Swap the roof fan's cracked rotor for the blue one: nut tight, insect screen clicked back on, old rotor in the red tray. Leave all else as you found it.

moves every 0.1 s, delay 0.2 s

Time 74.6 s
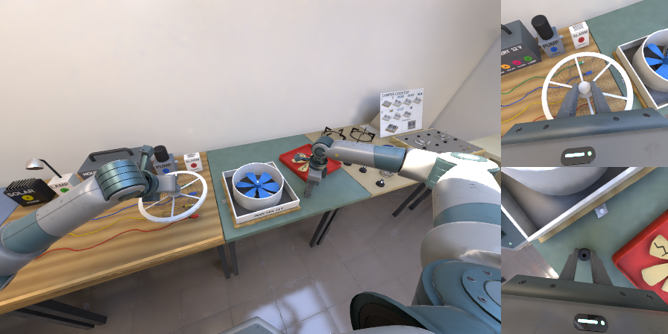C541 R571660379500600500537500593029e632576323 L431619352494578562600500509031e364597273

R499458499500490500500
R499447498500485499500
R497439499500481499500
R494439499500479499500
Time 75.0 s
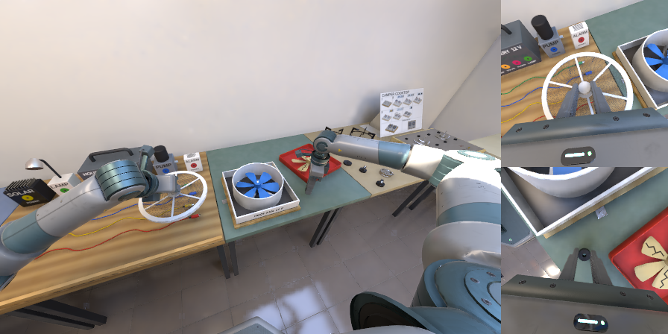C541 R570652379499600500530500595029e633573322 L430619352494578562600500509031e364597273

R485446499499479500500
R475456499499478500500e483486518
R463469500500478500500
R453480500500478500500
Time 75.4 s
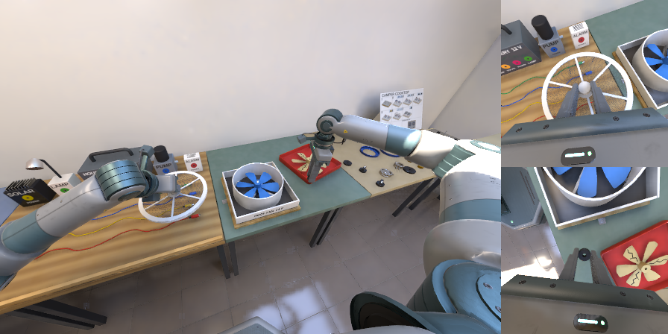C541 R568632379500600500506500600029e633567323 L430619352494578562600500509031e364597273

R444490500500478500500
R438495500500478500500
R436498500500478500500
R435498500501478500500
